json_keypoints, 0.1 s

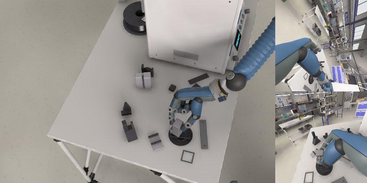R 799 -74 1115, 18 62 -76, 95 -30 -2, 16, tips 27 44 197, 29 100 200, 11 72 101, -18 69 90. L 616 261 1323, 59 -81 3, -75 -53 40, 154, tips 26 17 196, 37 -167 198, 7 -168 200, -22 -169 194. Camera 669 531 2386, 24 -48 -85, -94 -32 -9
{"right": {"points": [777.3, -148.6, 1206.2, 781.6, -68.7, 1115.0, 816.2, -79.5, 1114.4], "thumb": [26.8, 43.9, 197.5], "index": [29.1, 100.3, 199.5], "middle": [11.1, 71.8, 101.1], "ring": [-18.4, 68.9, 89.8]}, "left": {"points": [545.1, 357.9, 1318.8, 550.5, 215.1, 1357.4, 680.5, 306.6, 1287.7], "thumb": [26.5, 17.3, 196.4], "index": [37.1, -167.1, 198.5], "middle": [7.0, -167.7, 199.6], "ring": [-22.0, -168.6, 193.7]}}

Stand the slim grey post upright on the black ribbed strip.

{"right": {"points": [777.3, -148.7, 1207.3, 788.8, -71.1, 1115.8, 809.0, -77.4, 1115.5], "thumb": [27.3, 47.4, 197.0], "index": [29.1, 97.3, 199.0], "middle": [11.1, 71.9, 101.0], "ring": [-18.4, 68.9, 89.7]}, "left": {"points": [545.1, 358.0, 1318.8, 550.4, 215.1, 1357.3, 680.5, 306.6, 1287.7], "thumb": [26.4, 17.3, 196.4]}}
